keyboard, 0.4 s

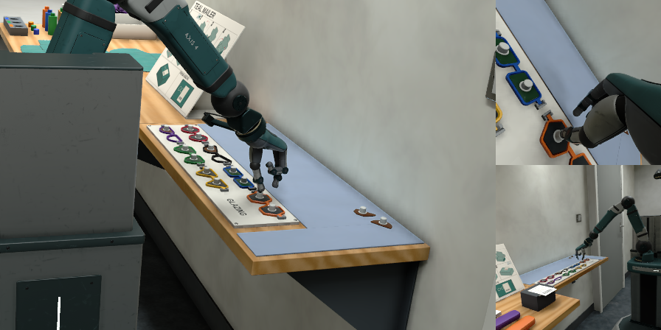R 111 615 1656, 11 99 -3, 78 -7 63, 12, tips 15 27 125, 15 66 125, 7 43 74. Base. Camera 653, 4 33 94, 99 -11 0

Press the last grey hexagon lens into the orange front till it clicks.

> d1 f12 x1
